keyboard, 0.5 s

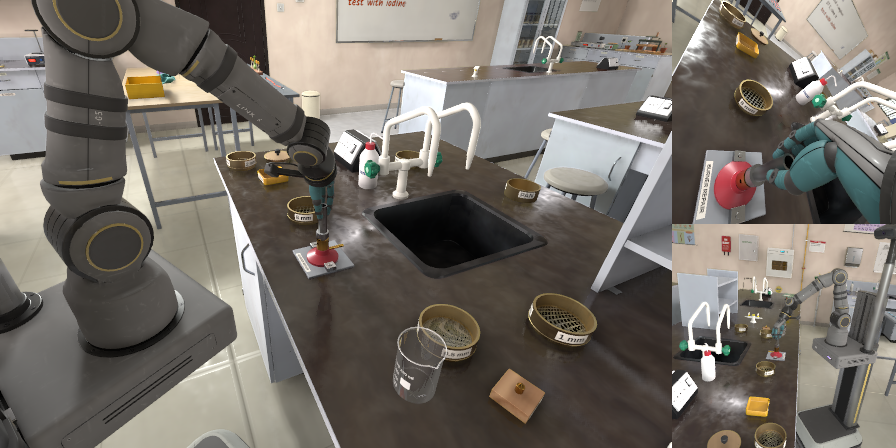R -23 377 667, -1 100 -2, 29 2 96, 12, tips 13 27 104, 19 52 104, 5 52 105. Camera 503, 1 52 85, 100 -2 0

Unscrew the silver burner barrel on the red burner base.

> a1 r1 s1 q60 x12
